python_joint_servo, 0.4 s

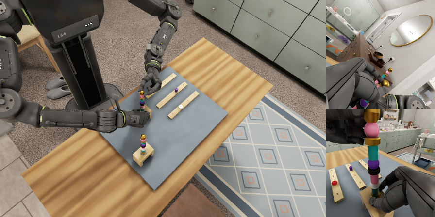R joints 70 28 -90 84 110 -33 7, 508 52 86, -42 50 -76, 75 66 2, 8, tips 18 23 104, 14 49 104, 5 38 52, -8 36 47, -18 35 43. L joints 28 52 -49 123 -15 -17 158, 498 60 224, 22 -98 0, -98 -22 0, 3, tips 13 -30 103, 13 -54 105, 6 -38 52, -8 -35 47, -18 -35 42. Torso joints 752. Base. Camera 873 -192 892, -36 35 -87, 61 79 7
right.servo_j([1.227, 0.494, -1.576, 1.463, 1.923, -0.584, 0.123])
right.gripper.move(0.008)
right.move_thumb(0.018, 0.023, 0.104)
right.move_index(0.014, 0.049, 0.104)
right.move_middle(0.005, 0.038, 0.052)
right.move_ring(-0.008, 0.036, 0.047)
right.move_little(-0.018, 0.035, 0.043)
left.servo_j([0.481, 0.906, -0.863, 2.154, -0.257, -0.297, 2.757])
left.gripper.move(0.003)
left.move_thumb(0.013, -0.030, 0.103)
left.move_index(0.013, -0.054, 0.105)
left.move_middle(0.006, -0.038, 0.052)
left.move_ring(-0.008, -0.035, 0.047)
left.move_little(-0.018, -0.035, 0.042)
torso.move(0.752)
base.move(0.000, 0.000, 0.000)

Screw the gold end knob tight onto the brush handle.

right.servo_j([1.216, 0.485, -1.585, 1.452, 1.918, -0.583, 0.118])
right.gripper.move(0.000)
right.move_thumb(0.014, 0.038, 0.100)
right.move_index(0.016, 0.037, 0.100)
right.move_little(-0.017, 0.034, 0.044)
left.servo_j([0.807, 0.981, -1.145, 1.928, 0.002, 0.175, 2.680])
left.gripper.move(0.000)
left.move_thumb(0.019, -0.068, 0.077)
left.move_index(0.023, -0.011, 0.074)
left.move_ring(-0.009, -0.035, 0.047)
left.move_little(-0.018, -0.035, 0.043)
torso.move(0.751)
